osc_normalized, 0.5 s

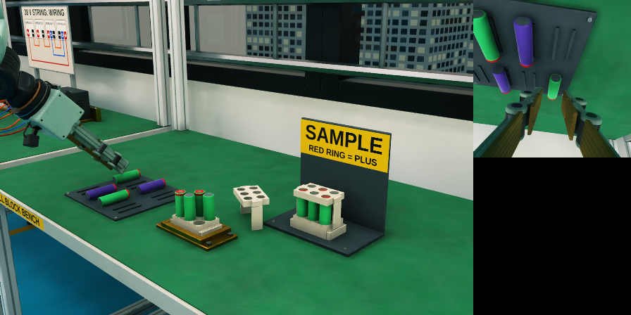R 717 -707 865, -1 -71 -71, 100 -1 0, 36. Camera -346 -86 1231, 69 -67 -29, -70 -71 -2

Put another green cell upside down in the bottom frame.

[0.015, -0.009, -0.143, 0.004, 0.002, 0.012, 0.65]
